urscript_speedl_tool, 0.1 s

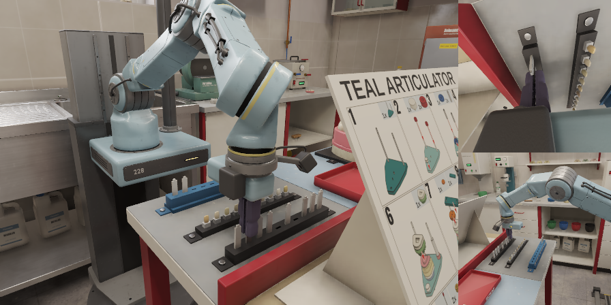R 30 237 380, 0 100 0, -61 0 79, 2. Base. Camera 283, 0 32 95, 100 -1 0

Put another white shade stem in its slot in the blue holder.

speedl(in_tool([0.000, 0.001, -0.100, 0.00, 0.00, 0.00]), a=5)
rq_move(255)
set_base([0.000, 0.000, 0.00])
